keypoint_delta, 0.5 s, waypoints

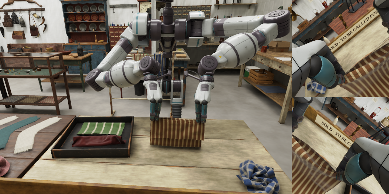R 40 423 831, -1 100 -4, 3 -4 -100, 0, tips 19 47 154, 25 65 155, 5 63 154. L 241 421 801, 0 100 -5, 25 5 97, 0, tips 19 -46 154, 26 -64 155, 6 -64 155. Base. Camera 1402, -1 36 93, 100 2 0

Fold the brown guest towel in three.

R494536443501499508501500508t505528489i503480492m501494497 L494535442502500510502502510t505474491i502519492m500507496 B500500500
